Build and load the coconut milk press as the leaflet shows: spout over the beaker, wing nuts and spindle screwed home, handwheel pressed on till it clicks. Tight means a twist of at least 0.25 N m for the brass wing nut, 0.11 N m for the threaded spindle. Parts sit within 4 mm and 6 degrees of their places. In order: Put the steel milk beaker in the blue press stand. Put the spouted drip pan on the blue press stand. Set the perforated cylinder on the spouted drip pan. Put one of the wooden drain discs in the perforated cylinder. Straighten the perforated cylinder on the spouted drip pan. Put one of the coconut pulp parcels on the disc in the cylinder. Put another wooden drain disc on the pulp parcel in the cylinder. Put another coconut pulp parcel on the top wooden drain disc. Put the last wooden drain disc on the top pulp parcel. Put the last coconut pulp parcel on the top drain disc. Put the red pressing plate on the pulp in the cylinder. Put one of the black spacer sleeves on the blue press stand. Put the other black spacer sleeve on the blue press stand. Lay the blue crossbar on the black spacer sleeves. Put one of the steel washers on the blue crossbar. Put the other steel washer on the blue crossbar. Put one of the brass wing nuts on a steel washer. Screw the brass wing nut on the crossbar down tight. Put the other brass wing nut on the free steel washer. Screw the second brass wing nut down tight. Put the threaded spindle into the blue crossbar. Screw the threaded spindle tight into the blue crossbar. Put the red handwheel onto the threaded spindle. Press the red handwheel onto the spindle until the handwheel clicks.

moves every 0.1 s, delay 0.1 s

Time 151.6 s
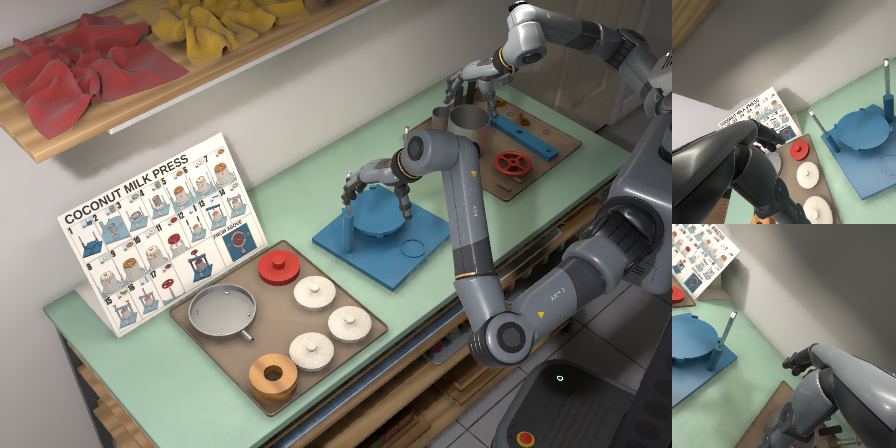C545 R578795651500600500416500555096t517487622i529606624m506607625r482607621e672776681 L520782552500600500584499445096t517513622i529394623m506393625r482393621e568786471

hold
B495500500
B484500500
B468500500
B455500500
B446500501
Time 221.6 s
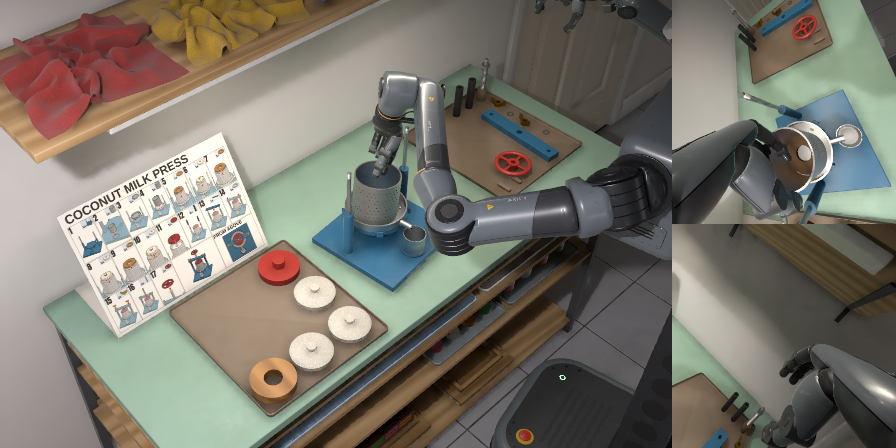C545 R632768704472594520424466555066t517505623i527588625m506588625r487540566e735780656 L523805603469585458482451414025t517485623i526430625m506456574r487460566e551766518

L487492450510487497500t500498500i500500501m500500501r500501500
L477498453509488497500t500495500i500498501r500500501
L470504457509488497500t500498501m500500501r500500501
L467512460510488498500t500497500i500498500
L466521465510487499500
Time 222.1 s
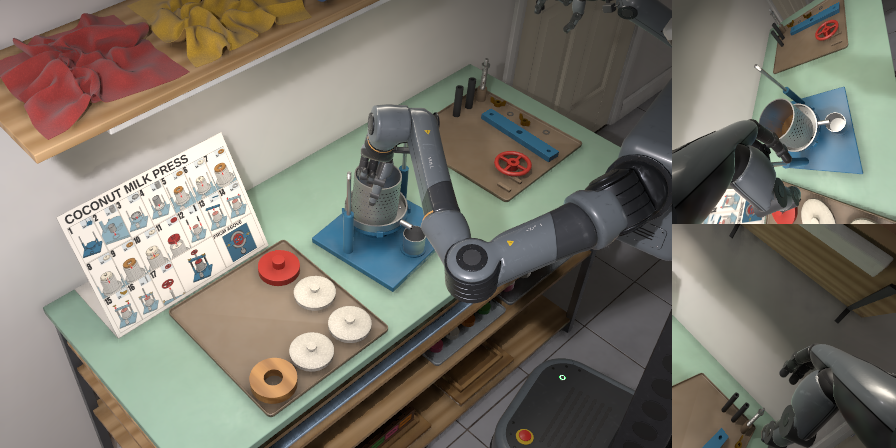C545 R632767704472594520424466555066t517505623i527588625m506588625r487540566e735780656 L514802576482594470502470405019t517479624i526430625m506456575r487460567e559764486

L468530472510488499500
L469537480510488499500
L471542485510489500500
L472543489509489500500
L473544489509489501500
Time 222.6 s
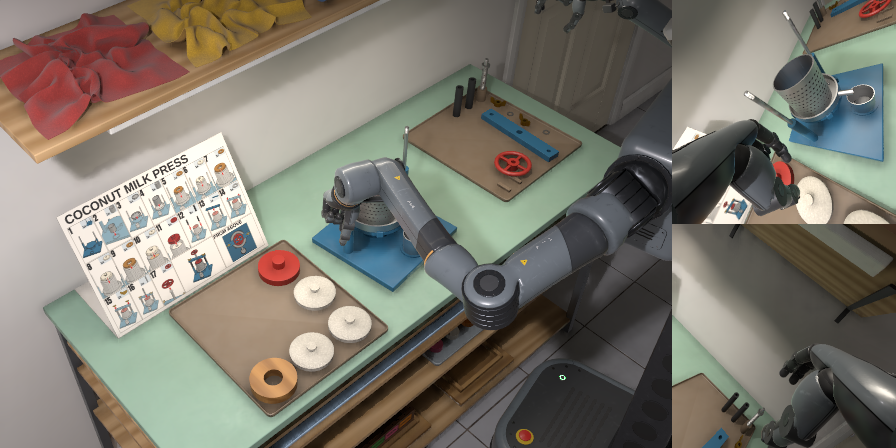C545 R632767704472594520424466555066t517505623i527588625m506588625r487540566e735780656 L499818565489598484521487403018t517477623i526430625m506456575r487460567e564769480

L474543489509489501500e505518503
L475543489509490500500
L479537492508492501500
L488532496505495501500
L495522499
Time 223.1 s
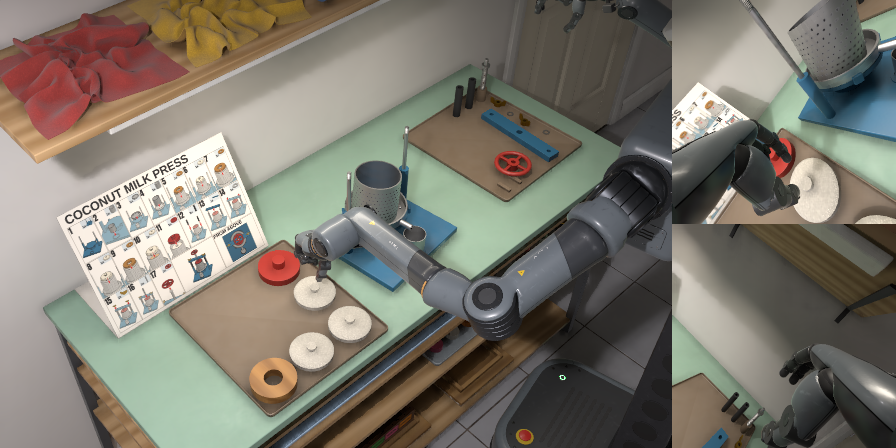C545 R632767704472594520424466555066t517505623i527588625m506588625r487540566e735781656 L486841559491600498539502408018t517477623i526430625m506456575r487460567e566780483

hold
hold
hold
hold
hold
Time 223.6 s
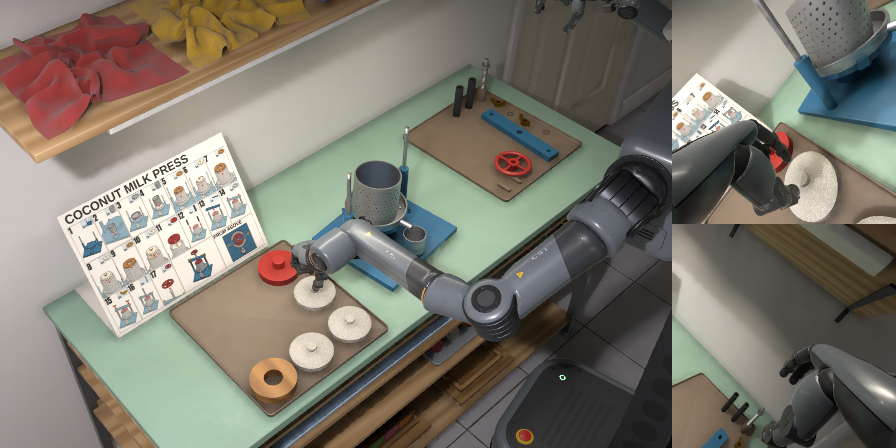C545 R632767704472594520424466555066t517505623i527588625m506588625r487540566e735781656 L484846559490600499541503409018t517477623i526430625m506456575r487460567e567782485

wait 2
R486502493500499499500t500506500i499494500m500494500
R472505485499498499500t500512500i499489500m500489500
R461507479499497499500t500512500i499488500m500488500
R456508475499497498500t500511500i499488500m500488500
R455508472499497498500t500509500i500495500m500495500 L500501500
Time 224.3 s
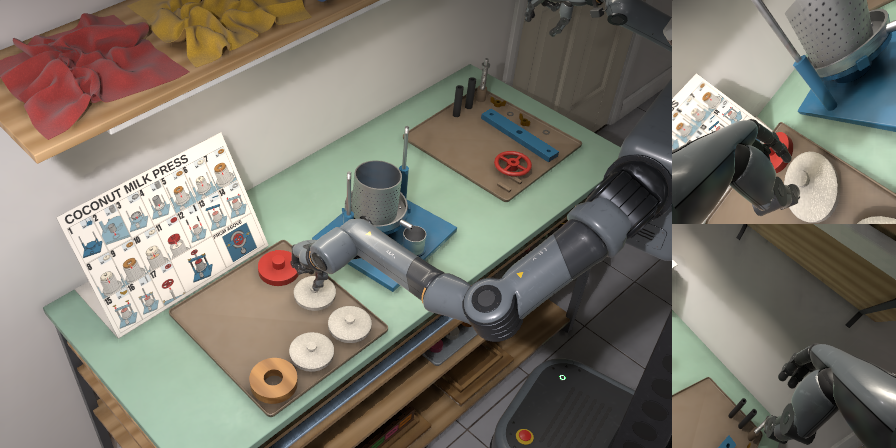C545 R619770697473595518421468552044t517516624i526577625m506577625r487540566e729774664 L484846559490600499541503409018t517477623i526430625m506456575r487460567e567782485

R457508470498496499500t500502500i500495500m500495500
R458508468498496499500t500502500
R459508466499496499500t500501500
R459507464499496499500t501514498i499493499m500493498r500500498
R460507463498496499500t500501500i500499500m500499500r500500501
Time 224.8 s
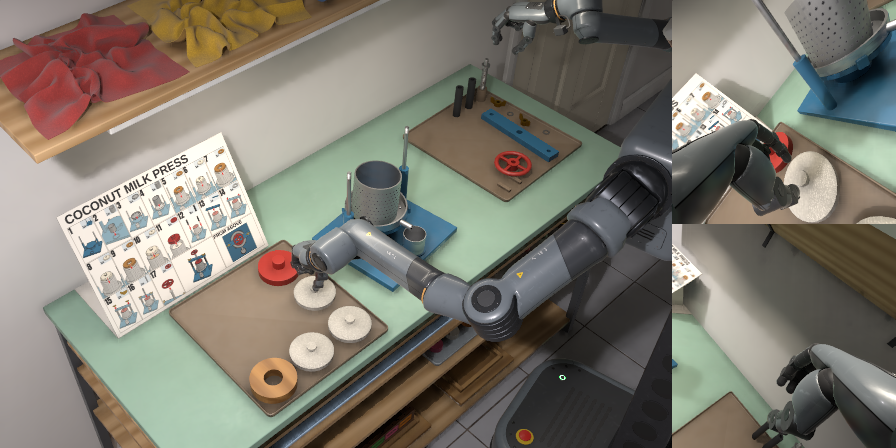C545 R599774682476596514417472549033t517521624i526570625m506571625r487540566e716765673 L485846559490600499541503409018t517477623i526430625m506456575r487460567e567782485

R461508463498496498500t499500500i500501500r500500501
R461508464499496498500t499495501r500500501
R463507467499497499500
R465507470499497499500
R467507472499497499500
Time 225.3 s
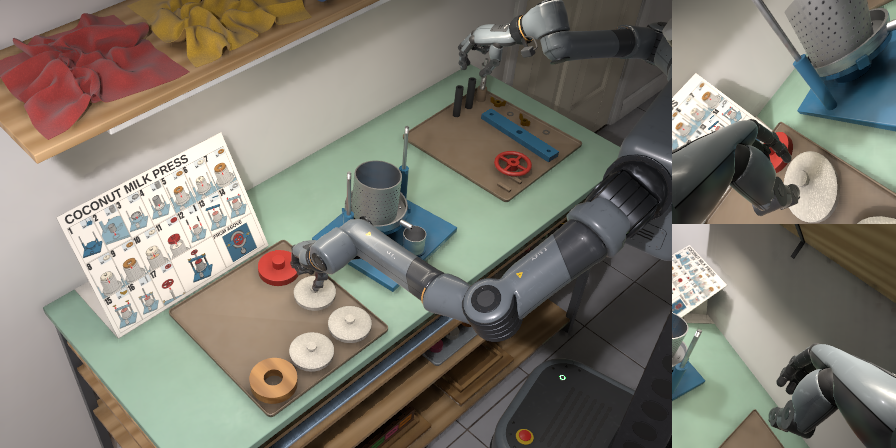C545 R576779662479597510413477544030t517524624i526570625m506569625r487540567e684771678 L484847559490600499541503409018t517477623i526430625m506456575r487460567e567782485

R467507472499497499500
R467507473499497499500
R466506474499497499500
R466506474499497499500
R466507474499497499500
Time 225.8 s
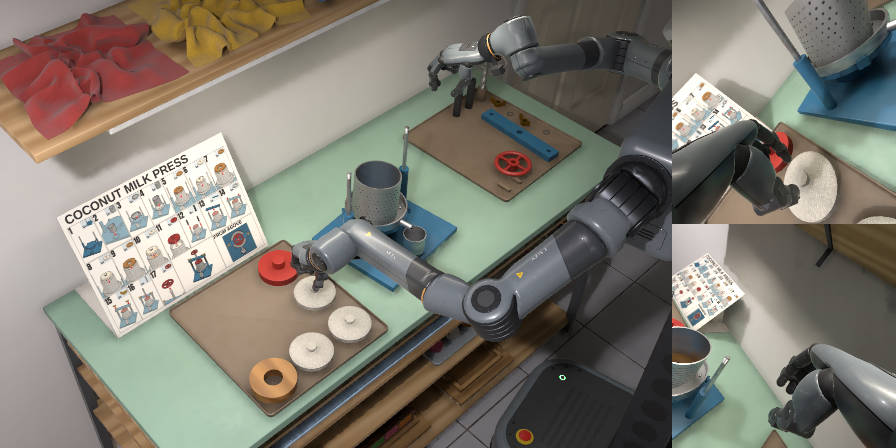C545 R558783647482598507410480539030t517523624i526570625m506570625r487540567e662774673 L484846559490600499541503409018t517477623i526430625m506456575r487460567e567782485

R467507474499497499500e466496486
R467506474499497499500
R467506474499497499500
R466507473499497499500
R466507474499497499500
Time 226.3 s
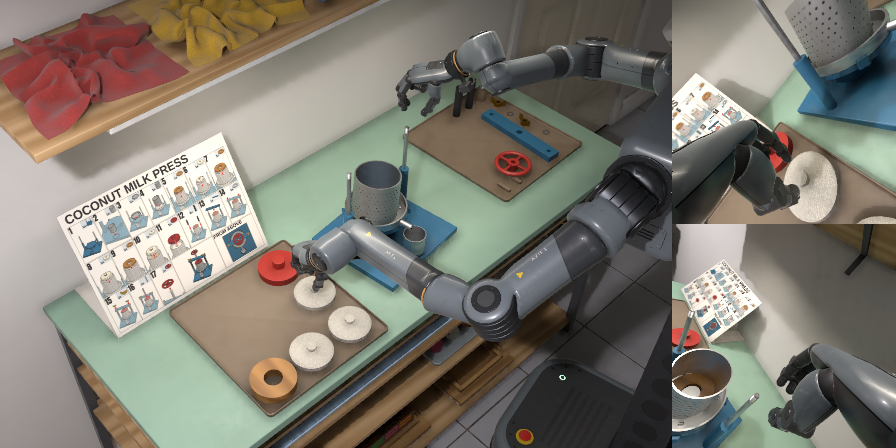C545 R540786633485599505408484535030t517523624i526570625m506570625r487540567e644772663 L484846559490600499541503409018t517477623i526430625m506456575r487460567e567782485

R467506475499497499500
R472505479500498499500
R479504484500498500500
R489502491
hold
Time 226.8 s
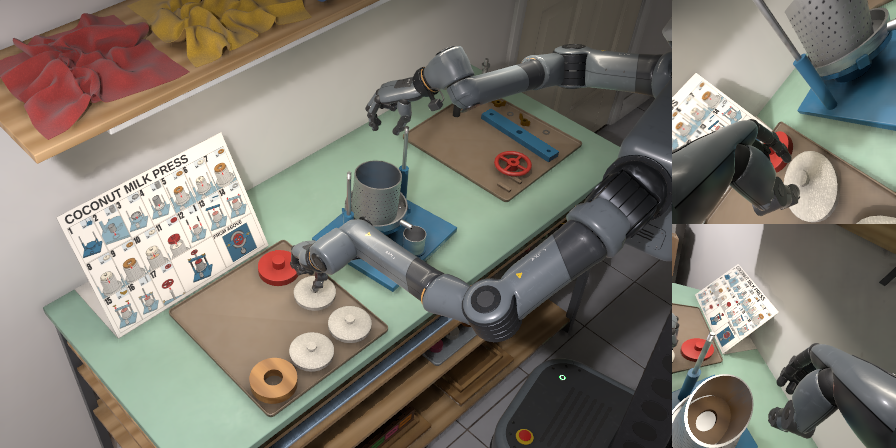C545 R525789622487599503406487530030t517523624i526570625m506570625r487540567e632769653 L484847559490600499541503409018t517477623i526430625m506456575r487460567e567782485

R500499501
hold
hold
hold
hold
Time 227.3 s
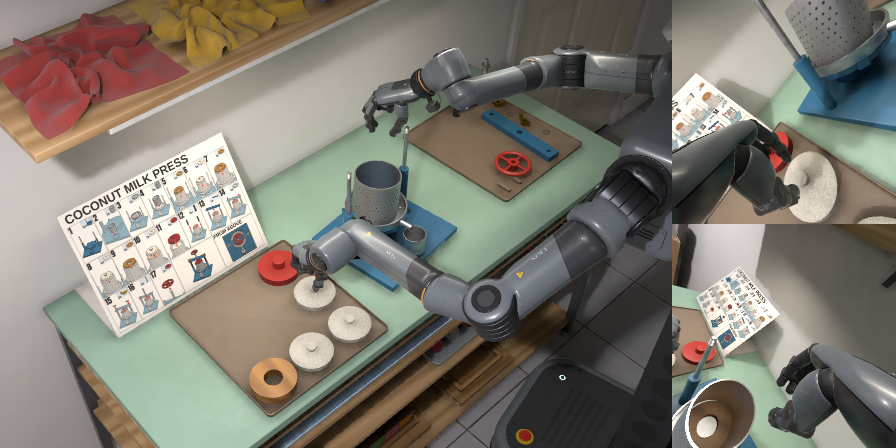C545 R524789622486599503406486530030t517523624i526570625m506570625r487540567e632769653 L484847559490600499541503409018t517477623i526430625m506456575r487460567e567782485

hold
R509510491501501507500
R517519480502501514500e520525509
R522525474502501518500e524531507
R523525473502501519500
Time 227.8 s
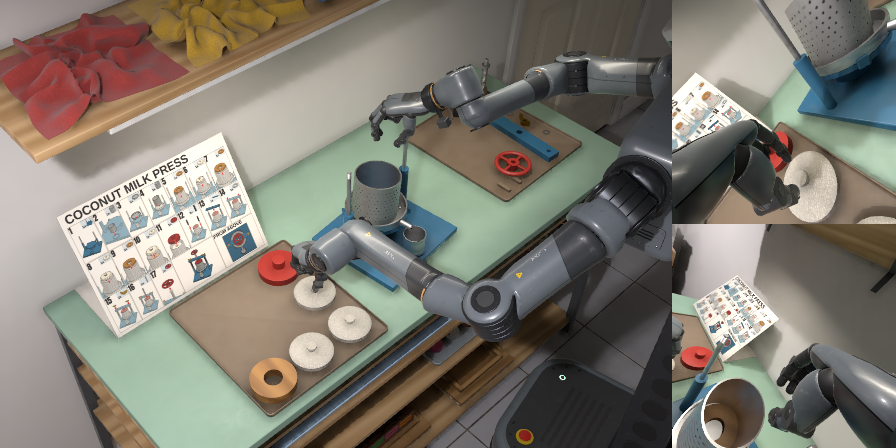C545 R528794616473596505409473531030t517523624i526570625m506570625r487540567e636775655 L484847559490600499541503409018t517477623i526430625m506456575r487460567e567782485

R520527475502501517500
R516529478502501514500
R509530485501500509500
R503530492e508513495
R500525497e503507497
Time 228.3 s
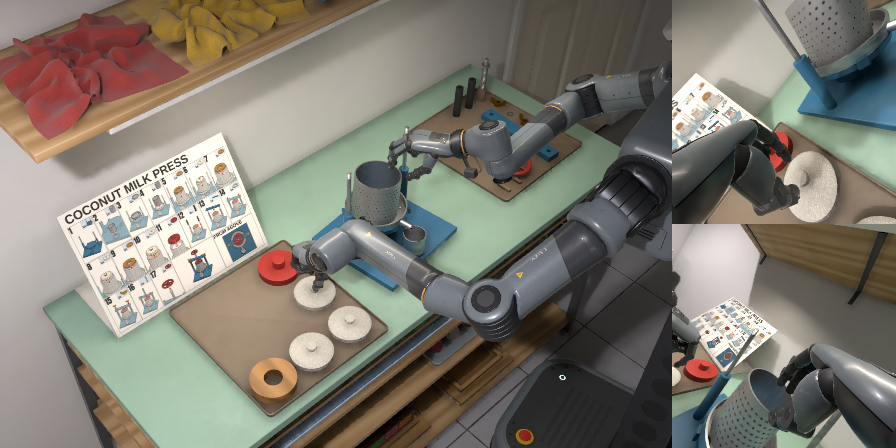C545 R536808606451587509419451531030t517523624i526570625m506570625r487540567e647790654 L484846559490600499541503409018t517477623i526430625m506456575r487460567e567782485

R499520499
R499517499
R499515500
R500509500
hold
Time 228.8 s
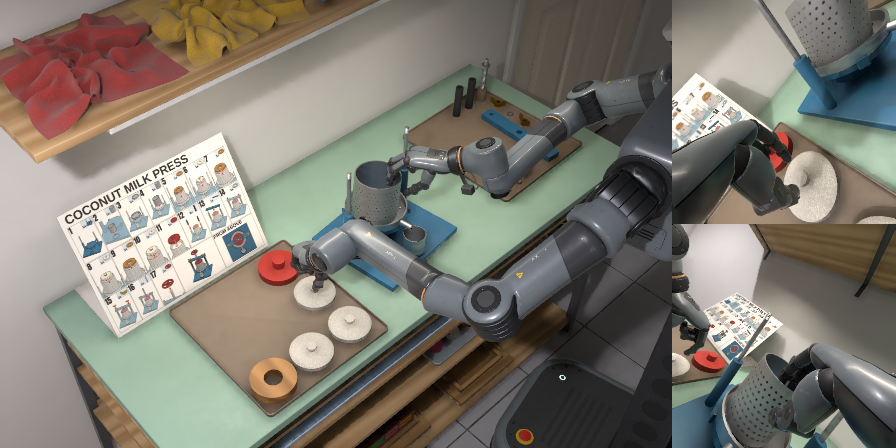C545 R535818605451587509419451531030t517523624i526570625m506570625r487540567e648794652 L484846559490600499541503409018t517477623i526430625m506456575r487460567e567782485

hold
Rt500505500i500498500m500497500
Rt500507500i500495500m500495500
Rm500495500
Rt500506500i500495500m500495500
Rt500505500i500495500m500495500
Rt500505500i500495500m500495500
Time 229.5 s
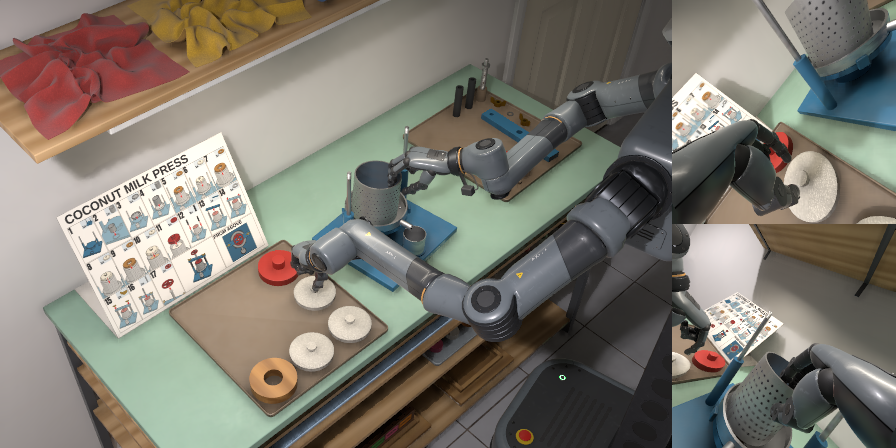C545 R535818605451587509419451532016t517531624i525564625m506563625r487540567e648794652 L484847559490600499541503409018t517477623i526430625m506456575r487460567e567782485

Rt500505500i500495500m500494500
Rt500505500i500495500m500494500
Rt500505500i500495500m500494500
Rt500500499i499495500m500494500
R500500500i499494500m500499499
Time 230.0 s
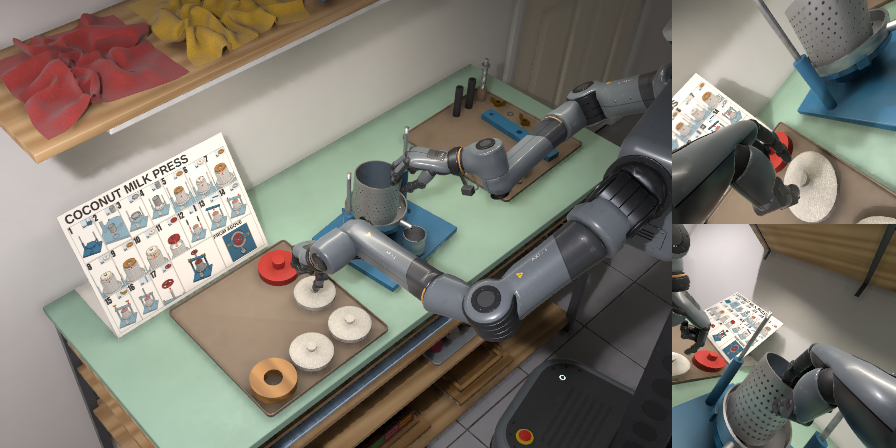C545 R535818605451587509419451531004t516536624i524557625m506556626r487540567e648794652 L484846559490600499541503409018t517477623i526430625m506456575r487460567e567782485

Rt501507498i500498499m500496498
Rt502518494i500495497m500493496r500500498
Rt503528490i499491495m500489495r500500497
Rt504528488i499488495m500487493
Rt504526489r500500497
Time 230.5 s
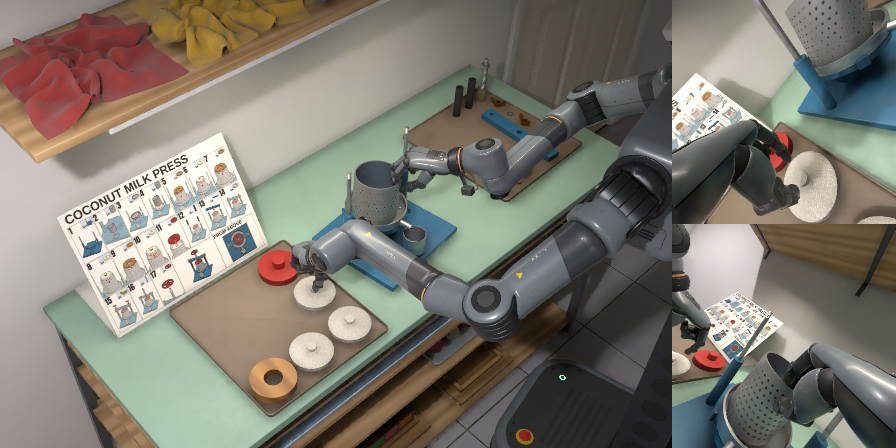C545 R535818605451587509419451532000t516539623i524555624m506555625r487540565e648794652 L484847559490600499541503409018t517477623i526430625m506456575r487460567e567782485

Rr500500497
hold
Rr500500497
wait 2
Rr500501498
R501498499
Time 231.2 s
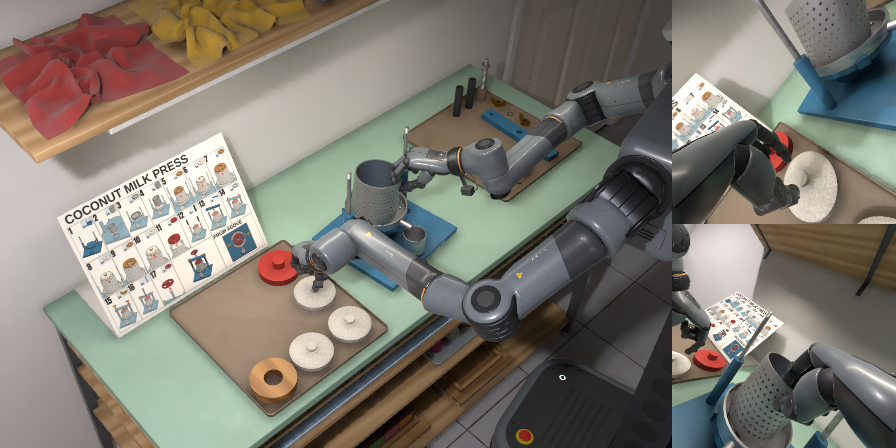C545 R535818605451587508419451532000t516539623i524555624m506554625r487540559e648794652 L484847559490600499541503409018t517477623i526430625m506456575r487460567e567782485

hold
R500498500r500501498
hold
hold
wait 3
R498497498502500498500
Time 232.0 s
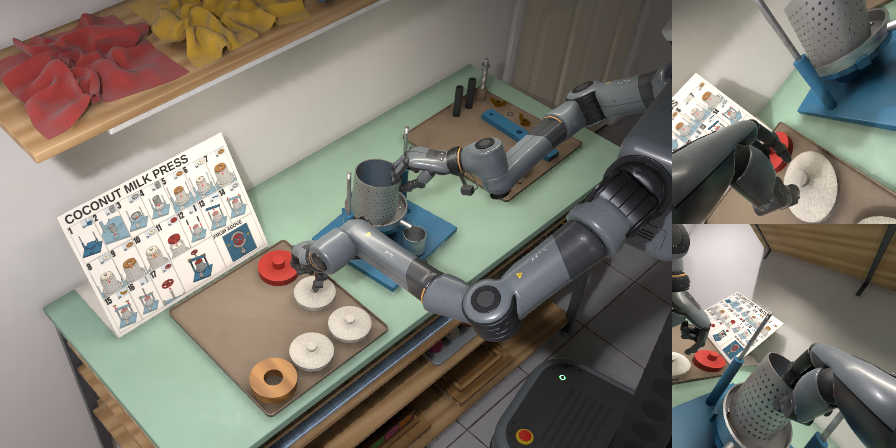C545 R535818605451587508419451532000t516539623i524555624m506554625r487542557e648794651 L484847559490600499541503409018t517477623i526430625m506456575r487460567e567782485

R496496496503500495500
R498496498503500496500
R502498502
R504498504
R505499504
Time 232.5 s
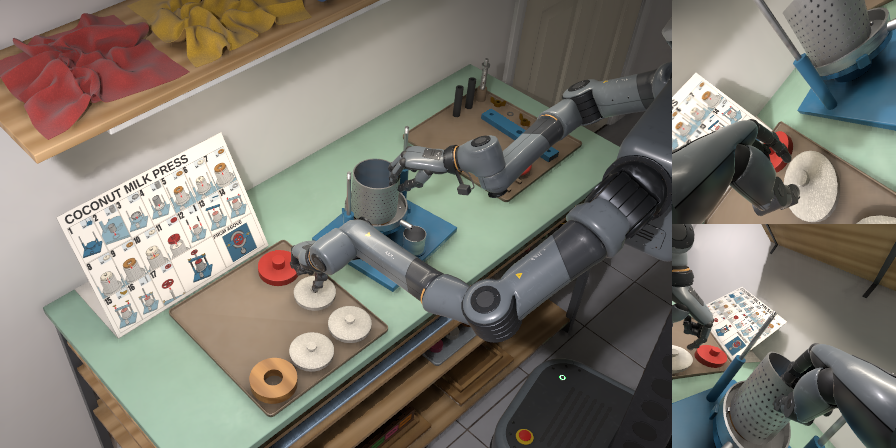C545 R534817605456589511416455530000t516539623i524555624m506554625r487542557e646792651 L484847559490600499541503409018t517477623i526430625m506456575r487460567e567782485

R503501501501500500500
R500504498502500499500
hold
hold
hold
